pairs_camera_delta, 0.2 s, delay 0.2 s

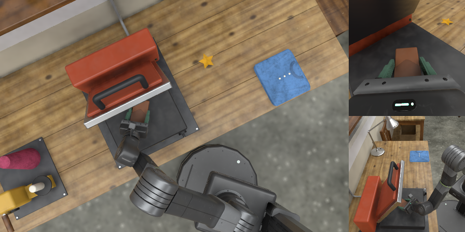R -154 -16 1197, 14 -74 66, 99 16 -3, 69. Camera 1281, -1 -8 -100

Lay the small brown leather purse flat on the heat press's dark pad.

position x=+0 y=+0 z=+6 rotation rx=-0.1 ry=-0.4 rz=+0.0 grip=+19
